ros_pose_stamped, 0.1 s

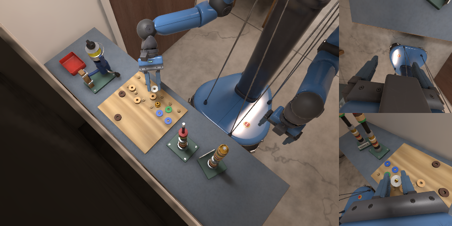R 509 -217 126, 48 56 -67, 76 -65 0, 31. L 338 240 125, 0 0 -100, 0 -100 0, 94. Base. Camera 759 162 892, -25 -30 -92, -70 72 -5
right_pose: {position: {x: 0.5091, y: -0.2172, z: 0.1256}, orientation: {x: -0.829, y: -0.384, z: -0.368, w: 0.170}}
right_gripper: {position: 0.0309}
left_pose: {position: {x: 0.3378, y: 0.2400, z: 0.1253}, orientation: {x: -1.000, y: 0.000, z: 0.000, w: 0.000}}
left_gripper: {position: 0.0940}
base: {forward: 0.0000, left: 0.0000, turn_left: 0.000}

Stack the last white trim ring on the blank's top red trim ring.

right_pose: {position: {x: 0.5216, y: -0.1795, z: 0.1602}, orientation: {x: -0.828, y: -0.384, z: -0.370, w: 0.172}}
right_gripper: {position: 0.0266}
left_pose: {position: {x: 0.3379, y: 0.2399, z: 0.1254}, orientation: {x: -1.000, y: 0.000, z: 0.000, w: 0.000}}
base: {forward: 0.0001, left: 0.0002, turn_left: 0.000}
